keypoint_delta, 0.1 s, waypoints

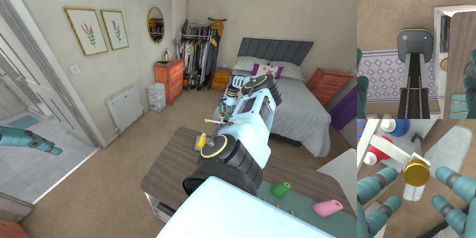R 318 477 633, 0 100 -1, -35 1 94, 40, tips 18 -28 131, 19 28 131, -19 26 131, -19 -25 131. L -320 227 109, 0 100 0, 50 0 87, 112, tips 19 66 131, 19 -66 131, -19 -66 131, -19 66 131. Base. Head -60 39. Camera 772, 1 64 77, 100 -1 0

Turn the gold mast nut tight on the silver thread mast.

R499500500502500496500500505t500500500i500499500m500501500r500498501 L500500500499500500499500500 B500500500 E500500
